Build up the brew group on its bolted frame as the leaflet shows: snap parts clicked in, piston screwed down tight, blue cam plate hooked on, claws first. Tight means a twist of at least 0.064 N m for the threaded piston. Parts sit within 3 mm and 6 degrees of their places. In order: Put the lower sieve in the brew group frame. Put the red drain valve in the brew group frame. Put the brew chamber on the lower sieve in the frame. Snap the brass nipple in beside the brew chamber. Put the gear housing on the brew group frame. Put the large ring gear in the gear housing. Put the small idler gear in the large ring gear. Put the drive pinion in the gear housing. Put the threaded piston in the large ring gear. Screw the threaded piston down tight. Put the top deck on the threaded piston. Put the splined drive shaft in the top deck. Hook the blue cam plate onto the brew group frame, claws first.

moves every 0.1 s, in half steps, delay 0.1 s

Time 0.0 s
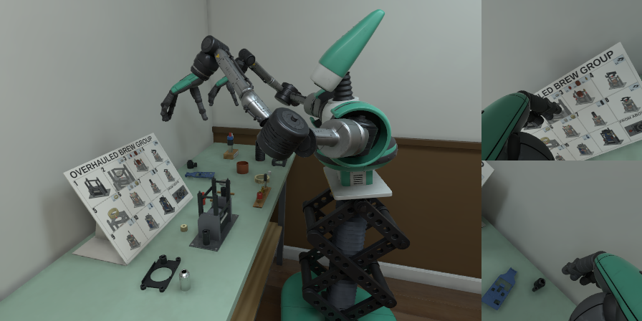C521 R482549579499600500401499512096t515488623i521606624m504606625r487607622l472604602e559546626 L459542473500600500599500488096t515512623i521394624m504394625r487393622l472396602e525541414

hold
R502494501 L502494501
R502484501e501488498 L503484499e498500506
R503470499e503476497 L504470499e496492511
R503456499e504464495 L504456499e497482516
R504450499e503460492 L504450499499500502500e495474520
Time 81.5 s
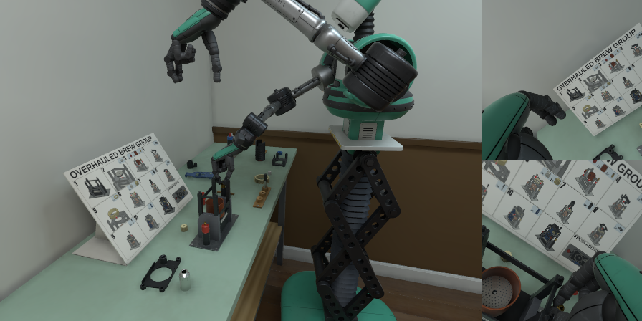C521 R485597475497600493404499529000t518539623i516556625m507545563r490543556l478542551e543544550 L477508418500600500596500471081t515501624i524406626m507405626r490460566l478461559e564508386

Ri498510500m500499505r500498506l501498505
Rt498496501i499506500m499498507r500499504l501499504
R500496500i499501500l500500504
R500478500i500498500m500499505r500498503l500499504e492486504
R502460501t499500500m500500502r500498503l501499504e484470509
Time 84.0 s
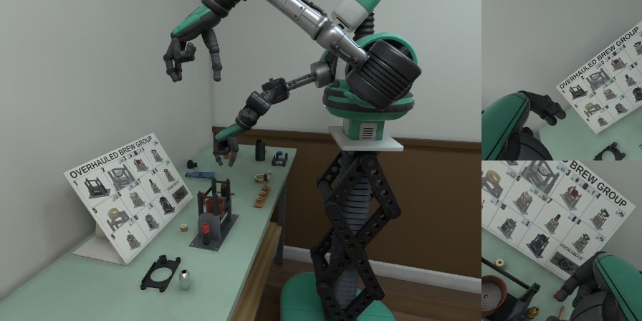C521 R487581475497600493404500528009t515530624i515564625m507543574r490540566l479539559e535534552 L477507414500600499596500472081t515501624i524406626m507405626r490460566l478461559e564508381

B511548520
B512554522
B513558524
B513560525
B513561526
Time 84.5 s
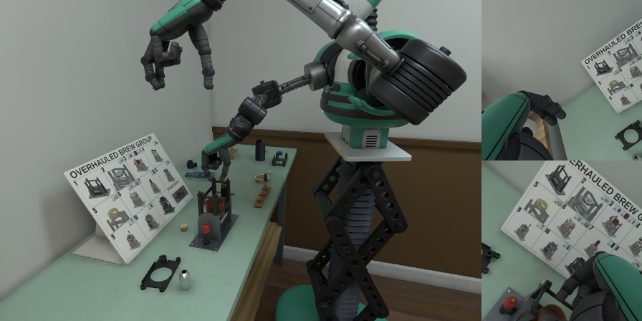C521 R481581442498600493402500522009t515530624i515564625m507543574r490540566l479539559e524534524 L476508380500600500598500479081t515501624i524406626m507405626r490460566l478461559e565508355

B513560525
B512557524
B511552522
B510546519
B509538516
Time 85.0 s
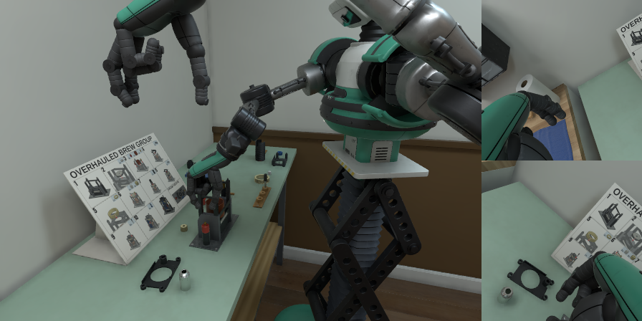C521 R478582403499600493401500513009t515530624i515564625m507543574r490540566l479539559e514534489 L478508340500600500599500487081t515501624i524406626m507405626r490460566l478461559e569508324

B507529512
B505520508
B502510504
hold
hold
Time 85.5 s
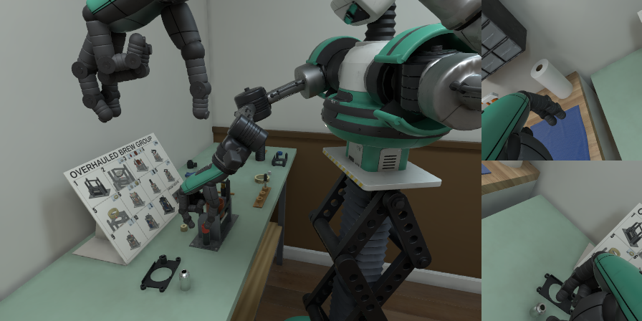C521 R478582385499600494400500509009t515530624i515564625m507543574r490540566l479539559e510534473 L480508322500600500600500491081t515501624i524406626m507405626r490460566l478461559e572508310

hold
hold
hold
hold
hold
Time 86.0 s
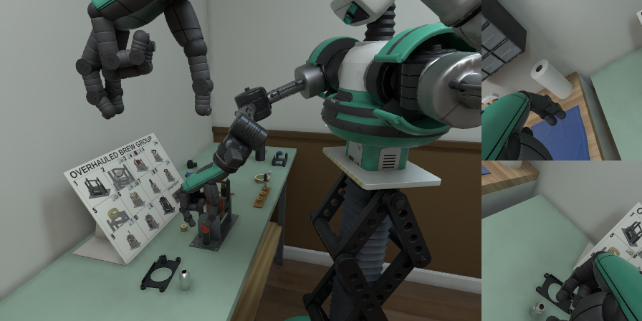C521 R478581386499600493400500509009t515530624i515564625m507543574r490540566l479539559e511534473 L480508323500600500600500491081t515501624i524406626m507405626r490460566l478461559e572508310

hold
hold
Rt500497500i500504501m500500502
Rt499486502i500516502m499500515
Rt500471501i502529501m498518538
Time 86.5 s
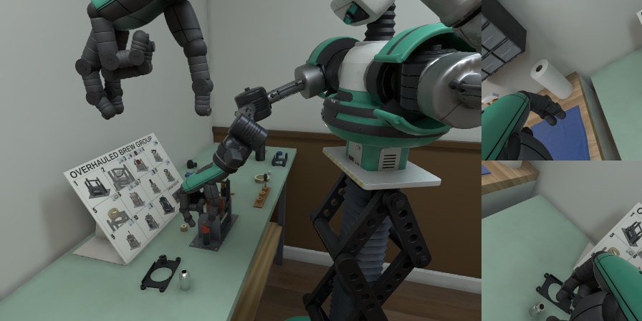C521 R478581386499600493400500509010t515529624i515565625m507543575r490540566l479539559e511534473 L480508324500600500600500491081t515501624i524406626m507405626r490460566l478461559e572508310

Rt500464499i505534499m498547547
Rt501471497i506524498m500560534
Ri507514497m502545514
Rm502524501
Rt500498499
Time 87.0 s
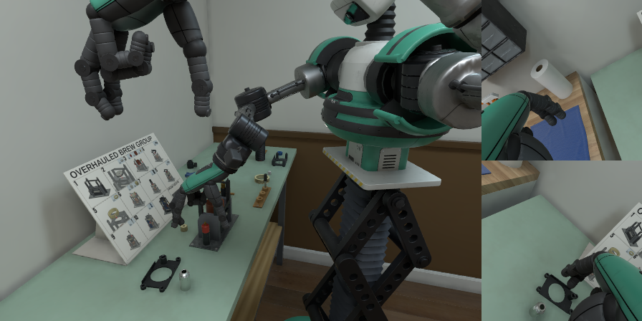C521 R478581386499600493400500509095t515490624i521603625m505598626r490540566l479539559e511534473 L480508323500600500600500491081t515501624i524406626m507405626r490460566l478461559e572508310

R497498501t500501500i501496501m500499499
R478470509495494502500t500506501i500491501m500496500e488482523
R452436522490484505500t500509501m500495500e477464549
R432410531487480508500m500495500e475456565
R429406533484478509500i500499500m500495500e481462567
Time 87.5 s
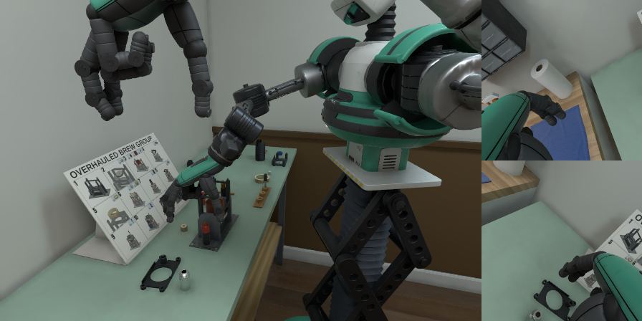C521 R474576387498599490400498505091t516494624i524597625m506601625r490540566l479539559e508531477 L480508323500600500600500491081t515501624i524406626m507405626r490460566l478461559e572508310

R429406533484478509500t499505501i500497501m500498500e487468563
R431410533487478508500t499500500i500499500m500498500e490470558
R436410543487480508500e495474564
R446416557487480508500i500501500e498478571
R468432580489484507500i500501500e506488591
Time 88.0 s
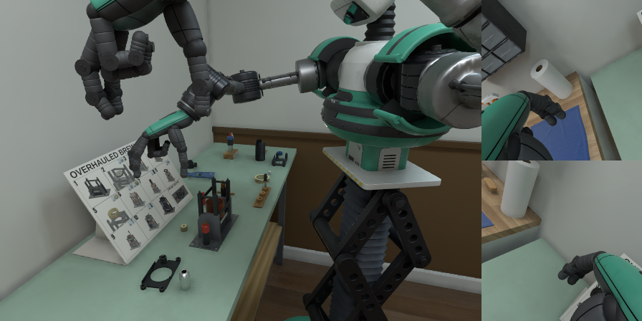C521 R456553395494597477401490486082t515499624i524595625m506597625r490540566l479539559e505522492 L480508323500600500600500491081t515501624i524406626m507405626r490460566l478461559e572508310

R492452601492490504500e516494605
R517476614495496502500e526502613
R532490615
R539500613
R540500611
